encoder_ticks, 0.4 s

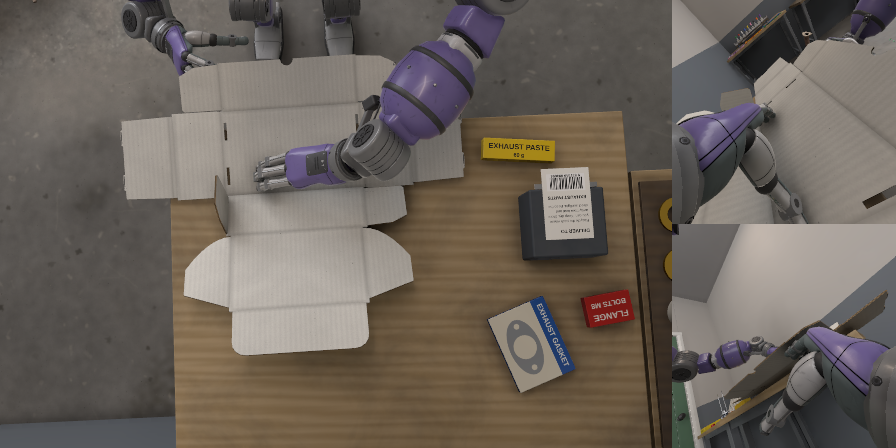R joints 8 7 6 77 138 -76 -74, 330 -94 788, 20 98 2, 77 -17 61, 96, tips 15 -12 123, 19 102 125, 5 106 125, -13 107 121. L joints 83 27 -68 73 91 -61 -57, 534 32 800, 1 -2 -100, -3 100 -2, 96, tips 15 37 105, 21 -131 107, 4 -131 107, -13 -131 104. Torso joints 422. Base. Camera 759 74 2057, -10 0 -99, 4 100 -1
2133,2122,2112,2924,3615,1187,1202,96,15,-12,123,19,102,125,5,106,125,-13,107,121,2989,2354,1271,2876,3079,1356,1404,96,15,37,105,21,-131,107,4,-131,107,-13,-131,104,422,0,0,2048

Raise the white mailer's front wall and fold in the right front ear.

2065,2215,2080,3136,3546,1381,1447,96,15,-12,123,23,110,123,4,106,125,-13,107,121,2988,2342,1257,2857,3064,1355,1408,96,15,34,108,22,-129,107,3,-121,114,-13,-131,105,421,0,0,2048
